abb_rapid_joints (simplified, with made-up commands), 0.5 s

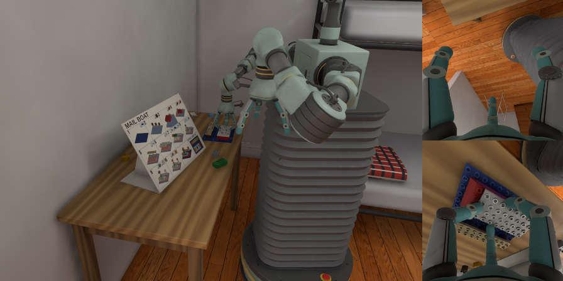R joints 63 71 -94 117 90 -83 -4, 355 -382 44, -1 -4 -100, 19 98 -4, 52, tips 0 -28 144, 34 13 146, -34 14 146. L joints 86 63 -55 139 -124 145 -68, 302 285 343, 0 0 -100, 0 -100 0, 142, tips 0 82 147, 71 -41 147, -71 -41 147. Torso joints 339. Base. Camera 482 1143 714, -3 -90 -44, -100 2 2
T_ROB_R: MoveAbsJ [63.2,71.0,-94.0,117.0,90.5,-83.2,-3.9], v10, fine, tool0;
T_ROB_R: g_MoveTo 52.1;
T_ROB_R: Set_thumb [0.0,-28.1,144.5];
T_ROB_R: Set_index [34.3,13.5,146.0];
T_ROB_R: Set_middle [-34.4,14.1,146.1];
T_ROB_L: MoveAbsJ [86.5,63.2,-55.3,139.4,-123.9,145.0,-67.5], v10, fine, tool0;
T_ROB_L: g_MoveTo 142.1;
T_ROB_L: Set_thumb [0.0,82.0,146.6];
T_ROB_L: Set_index [71.1,-41.1,146.5];
T_ROB_L: Set_middle [-71.1,-41.0,146.5];
Set_torso [338.7];
Set_base [0.0,0.0,0.0];

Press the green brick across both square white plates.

T_ROB_R: MoveAbsJ [63.5,71.3,-93.9,117.4,91.1,-83.6,-3.8], v10, fine, tool0;
T_ROB_R: g_MoveTo 79.1;
T_ROB_R: Set_thumb [0.0,-48.0,147.1];
T_ROB_R: Set_index [41.5,24.6,146.1];
T_ROB_R: Set_middle [-41.3,23.6,146.2];
T_ROB_L: MoveAbsJ [86.4,63.3,-55.1,139.7,-123.8,144.9,-67.4], v10, fine, tool0;
